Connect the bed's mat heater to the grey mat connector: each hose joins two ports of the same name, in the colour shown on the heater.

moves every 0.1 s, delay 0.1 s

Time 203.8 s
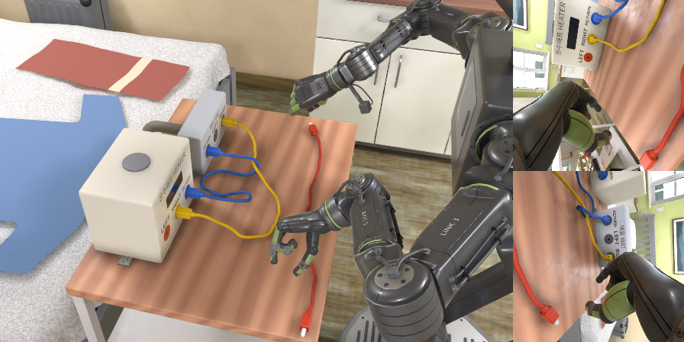C541 R537720559481584551407500464022t515521624i515572625m506543574r490540566l479539560e620670599 L520719426470583453585501447022t515479624i516427625m507457574r490460566l478461559e553657361

R517516509501511500500 L517516477500484500500
R513513507501508500500 L514515482500487500500
R509510505500504500500 L511513485500492499500
R507509503500502500500 L508511489
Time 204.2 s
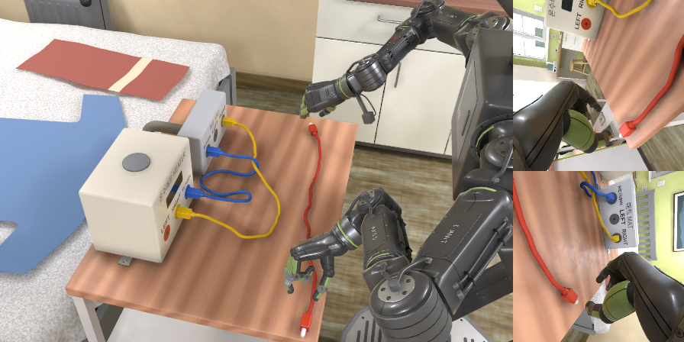C541 R545726564489583554402500480022t515521624i515572625m506543574r490540566l479539560e624672599 L528726415482583448595501469022t515479624i516427625m507457574r490460566l478461559e555661359

L505506494499499500500
R502501501
L500499501500500500500
R501499500 L500499500
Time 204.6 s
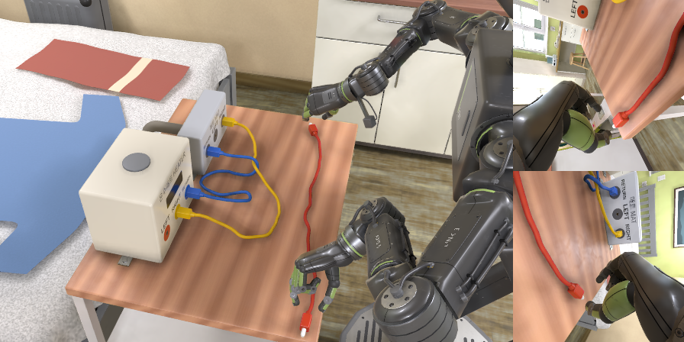C541 R546729564490583554402500482022t515521624i515572625m506543574r490540566l479539560e625673599 L530729412484583447596500472022t515479624i516427625m507457574r490460566l478461559e556662358

hold
R501500499 L501500499
R501505500500499500500 L502505500
R502510500 L502510499
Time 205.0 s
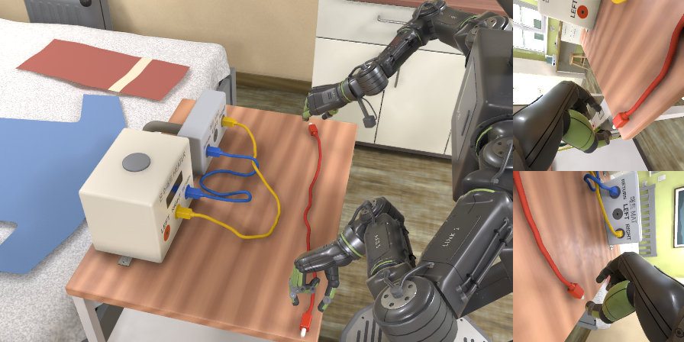C541 R546729564490583555402500482022t515521624i515572625m506543574r490540566l479539560e625673599 L530730412484583447596500472022t515479624i516427625m507457574r490460566l478461559e556662358

R501514501500499500500 L501514499500501500500
R501516500 L500515500
R501515499500499501500 L501514500500501500500e496504504
R501513499t500505500i500496500e497502499 L501512500t500496500i500504500
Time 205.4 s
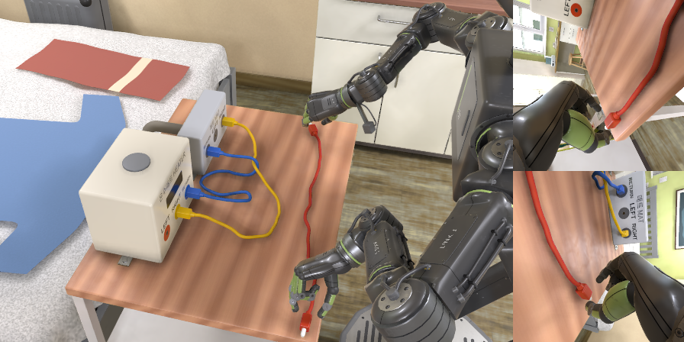C541 R547735565490583554402501480022t515521624i515572625m506543574r490540566l479539560e625675599 L530735412484583447596500471022t515479624i516427625m507457574r490460566l478461559e556665359

R501510500e497501499 L501510500
R500507500 L501508500i500504500
Rt500504500i500496500 Lt500497500i500504500
Rt500504500i500496500 Lt499497500i499504500
